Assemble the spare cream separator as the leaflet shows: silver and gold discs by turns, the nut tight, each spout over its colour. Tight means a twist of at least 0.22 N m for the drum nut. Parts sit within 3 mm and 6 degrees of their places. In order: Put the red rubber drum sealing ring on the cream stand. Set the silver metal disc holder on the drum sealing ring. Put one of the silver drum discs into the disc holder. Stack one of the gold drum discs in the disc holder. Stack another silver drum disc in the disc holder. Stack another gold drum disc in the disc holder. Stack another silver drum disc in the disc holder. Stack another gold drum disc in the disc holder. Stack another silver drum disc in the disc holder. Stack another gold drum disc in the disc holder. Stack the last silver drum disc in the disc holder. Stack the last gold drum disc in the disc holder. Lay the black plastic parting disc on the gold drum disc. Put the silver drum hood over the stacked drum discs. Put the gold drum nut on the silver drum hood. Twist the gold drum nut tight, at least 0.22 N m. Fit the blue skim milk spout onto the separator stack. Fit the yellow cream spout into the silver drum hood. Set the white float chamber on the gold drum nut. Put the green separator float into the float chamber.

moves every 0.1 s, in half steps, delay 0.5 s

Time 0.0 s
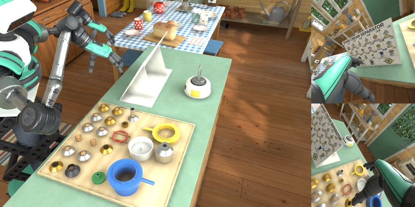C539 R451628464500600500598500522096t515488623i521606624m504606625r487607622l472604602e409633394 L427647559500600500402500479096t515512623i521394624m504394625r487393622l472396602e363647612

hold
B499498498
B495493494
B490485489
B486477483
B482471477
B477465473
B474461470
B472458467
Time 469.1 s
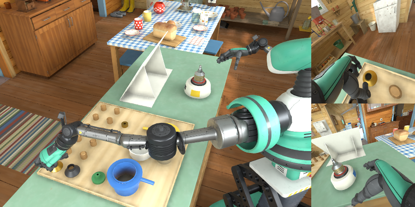C539 R603681563444565449431497572096t515488623i521606624m504606625r487607622l472604602e696674506 L398703405490598519586499550028t516483607i516423608m506457574r490460566l479461560e506648384

hold
L500498502
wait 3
Lt499505504i499496504
hold
hold
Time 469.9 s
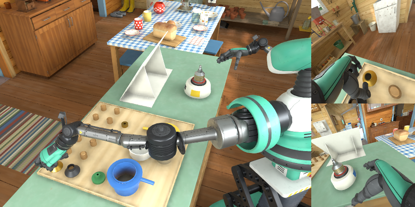C539 R603681563444565449431497572096t515488623i521606624m504606625r487607622l472604602e696674505 L398703405489598519586500550028t516483607i516423608m506457574r490460566l479461560e506648384

hold
L498506502
L495518510
L493530512
L493536512
L494532506
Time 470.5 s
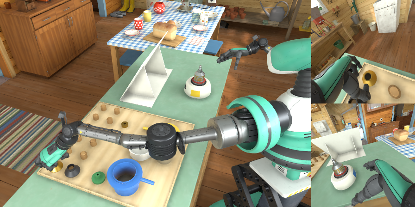C539 R603681563444565449431497572096t515488623i521606624m504606625r487607622l472604602e696674505 L398703405489598519586500550035t515488610i515419612m506457574r490460566l479461560e506648384

L498524502
L500514498
L502508498
L502506500
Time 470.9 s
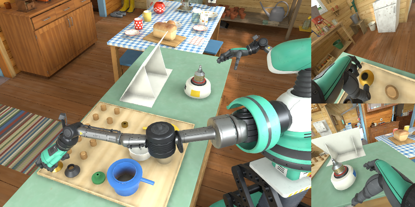C539 R603681563444565449431497572096t515488623i521606624m504606625r487607622l472604602e696674505 L397707407490598519586500550035t516488610i515419612m506457574r490460566l479461560e506650387

hold
Lt499500501
hold
hold
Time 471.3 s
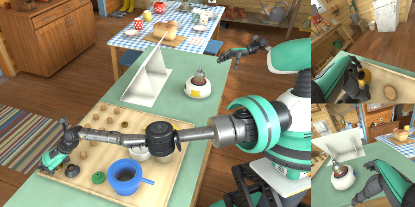C539 R603681563444565449431497572096t515488623i521606624m504606625r487607622l472604602e696674506 L396712408490598519586500550035t516488610i515419612m506457574r490460566l479461560e505653391

L498506500t498501501
L498508500
hold
L500510500
hold
Lt498502502
L498510500t497502502
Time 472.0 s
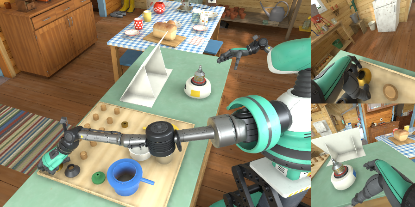C539 R603681563444565449431497572096t515488623i521606624m504606625r487607622l472604602e696674505 L396712408490598519586500550034t516487610i515419612m506457574r490460566l479461560e505653391

hold
hold
Lt499498497i501503496
Lt500496496i501505496
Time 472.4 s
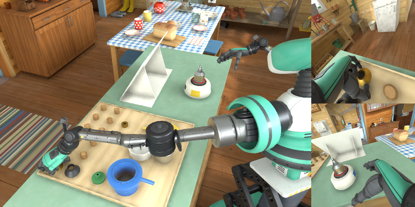C539 R603681563444565449431497572096t515488623i521606624m504606625r487607622l472604602e696674505 L397712408490598519586499550034t516487610i515419612m506457574r490460566l479461560e505653391

L498510500
Lt500497499i499500500
Lt499495499i500505499r500500499l500500499
Lt499490498i501510497m500500497r500500497l500500497
Lt500486497i502514496l501500497
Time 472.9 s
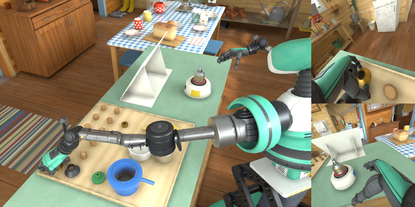C539 R603681563444565449431497572096t515488623i521606624m504606625r487607622l472604602e696674505 L397712408490598519586499550033t516487610i516420611m506457574r490460566l479461560e505653392

Lm500500497r500500497
Lm500500497r500500497l501499497
Lm500500497
Lm500500497r500500497l500500498
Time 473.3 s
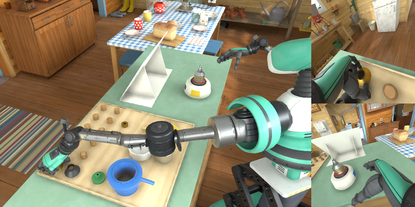C539 R603681563444565449431497572096t515488623i521606624m504606625r487607622l472604602e696674505 L397713408489598519586500550031t516485608i516421609m506457573r490460565l479461559e505653391

Lm500500497r500500497l500500498
hold
Lt499486497m500500497r500499498l500499498
hold
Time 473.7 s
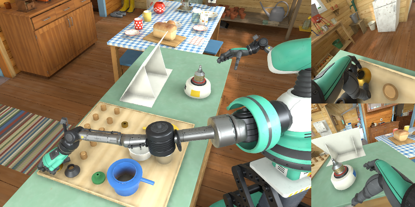C539 R603681563444565449431497572096t515488623i521606624m504606625r487607622l472604602e696674505 L397713408490598519586500550031t517485608i516421609m506456569r490460561l479460556e505653391

L498504500
L498502500m500499499r499499499l500499499
hold
L498500500
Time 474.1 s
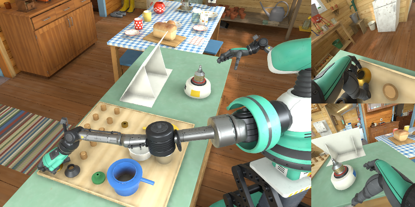C539 R603681563444565449431497572096t515488623i521606624m504606625r487607622l472604602e696674505 L397713408490598519586500550031t517485608i516421609m506456565r491460558l479460553e505653391

L500496500m500499500r500499499
L500494500
L500492498
L500490500
L500486500
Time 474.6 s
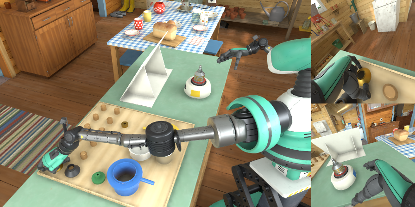C539 R603681563444565449431497572096t515488623i521606624m504606625r487607622l472604602e696674505 L396713408490598519586499550032t516485608i516421609m506456563r490459557l478458552e505653391

L500484500
L500482500
L500482500
L500480498
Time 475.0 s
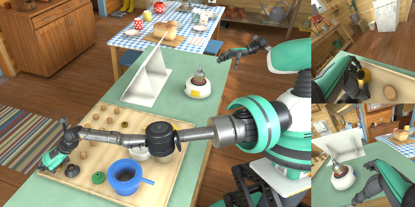C539 R602681563444565449431497572096t515488623i521606624m504606625r487607622l472604602e696674506 L396712408490598519586500550032t516485608i516421609m506455563r490458556l478458551e505653391

L502478498
L502480500
L500482502
hold
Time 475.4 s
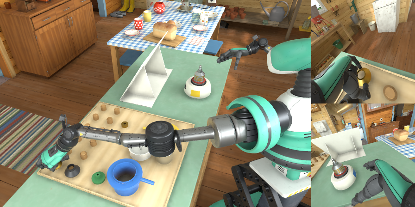C539 R603681563444565449431497572096t515488623i521606624m504606625r487607622l472604602e696674506 L396709408489598519586500550032t516485608i516421609m506455563r490458556l478458551e505652390

L500496500
hold
hold
L508494505500504500500
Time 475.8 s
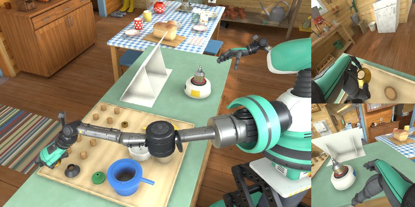C539 R603681563444565449431497572096t515488623i521606624m504606625r487607622l472604602e696674506 L396705408489598519586500550032t516485608i516421609m506455563r490458556l478458551e505650388

L519488515500508500500
L534484526500512500500
L547486537500516500500
L561486548502520498500
L572484557502524498500e518476445
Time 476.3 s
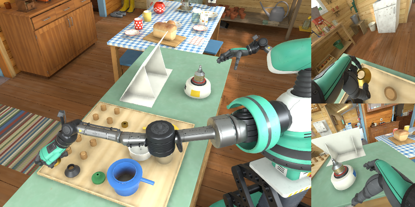C539 R603681563444565449431497572096t515488623i521606624m504606625r487607622l472604602e696674505 L396704408490598519587500550032t516485608i516421609m506455563r490458556l478458551e505650389

L578482565502528498500e523482448
L583480571502530498500e521486457
L585480571502530498500e518486465
L587480572502530498500
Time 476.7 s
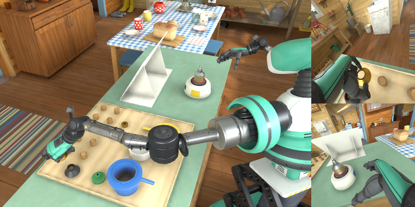C539 R603681563444565449431497572096t515488623i521606624m504606625r487607622l472604602e696674505 L404701414491598519591500542032t516485608i516421609m506455563r490458556l478458551e508646379

L587480572500532498500
L587480572500532496500
L585480573502530496500
L585480573502530498500
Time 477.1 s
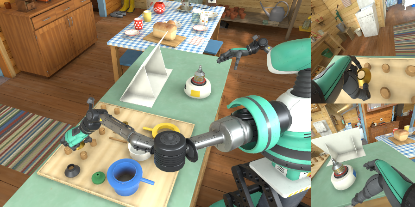C539 R603681563444565449431497572096t515488623i521606624m504606625r487607622l472604602e696674506 L421697427495598521597500524032t516485608i516421609m506455563r490458556l478458551e512642368

L585480573502532498500
L585480573500532498500
L585480575500530498500e493510511
L585480575500530498500e489514517
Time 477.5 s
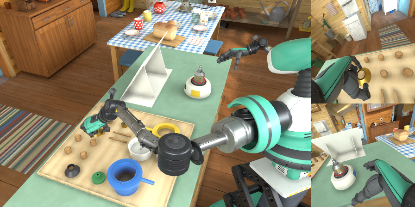C539 R603681563444565449431497572096t515488623i521606624m504606625r487607622l472604602e696673505 L439693442500598522600499502032t516485608i516421609m506455563r490458556l478458551e515639363

L585480573502530498500
L585480571502530498500
L585480573500530498500
L585480573500530498500
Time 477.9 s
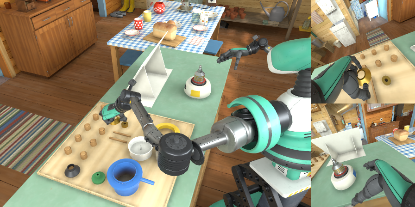C539 R603681563444565449431497572096t515488623i521606624m504606625r487607622l472604602e696673505 L456689456505598521598499481032t516485608i516421609m506455563r490458556l478458551e515638363

L585482573500530498500
L585480573500530498500
L585480573500530498500
L585480573502530498500
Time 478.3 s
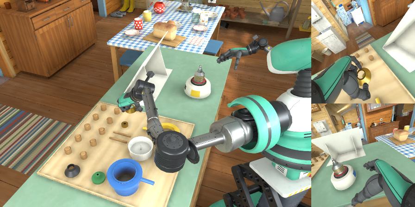C539 R603681563444565449431497572096t515488623i521606624m504606625r487607622l472604602e696674506 L474685471510597520592498461032t516485608i516421609m506455563r490458556l478458551e513641367

L585482573502530498500
L585480573500530498500
L585480573500530500500
L585480573500530500500e493510581
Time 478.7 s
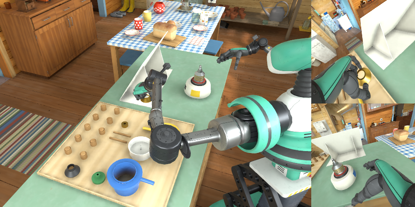C539 R603681563444565449431497572096t515488623i521606624m504606625r487607622l472604602e696674506 L492681486515597516581497442032t516485608i516421609m506455563r490458556l478458551e508643376

L585480573500530498500e500504584
L587480572502530498500
L587480572502528498500
L585482571500528500500
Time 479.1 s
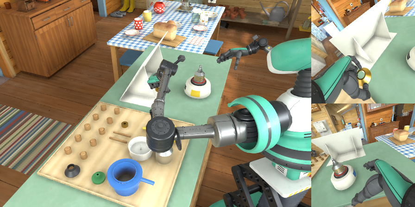C539 R603681563444565449431497572096t515488623i521606624m504606625r487607622l472604602e696674506 L510677500519597513567496426032t516485608i516421609m506455563r490458556l478458551e505647391

L585480573500530500500
L587482572500530500500e528496588
L587480572502528498500e534490588
L585480571502528498500
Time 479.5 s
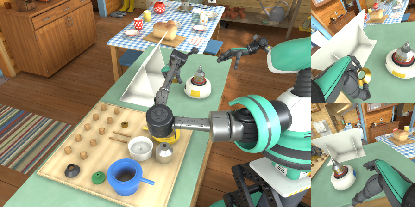C539 R603681563444565449431497572096t515488623i521606624m504606625r487607622l472604602e696673505 L528673515522597508549496413032t516485608i516421609m506455563r490458556l478458551e505649408

L581484567500528500500
L572494559496526498500
L545518537488514497500
L517538515484504497500
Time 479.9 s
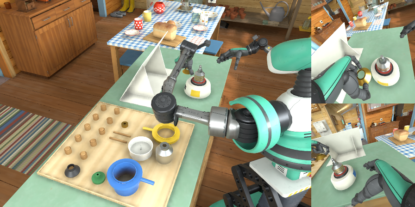C539 R602681563444565449431497572096t515488623i521606624m504606625r487607622l472604602e696673505 L546670530524597502530495405032t516485608i516421609m506455563r490458556l478458551e510650428

L500544502484500499500
L498536500486500499500
L498526500488500499500
L500516500492500499500
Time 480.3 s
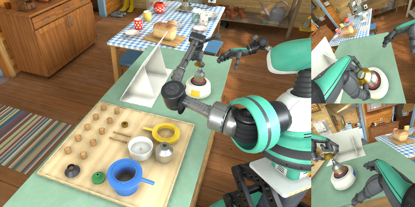C539 R603681563444565449431497572096t515488623i521606624m504606625r487607622l472604602e696674506 L562668542525597495511492401032t516485608i516421609m506455563r490458556l478458551e520648445

L500508498
L500502498
hold
hold
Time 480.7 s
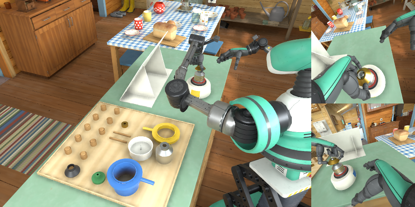C539 R602681563444565449431497572096t515488623i521606624m504606625r487607622l472604602e696674506 L563676543526595484511481402032t516485608i516421609m506455563r490458556l478458551e524650450

L500502500500500502500
L500506500502500504500
L502508500
L500506498
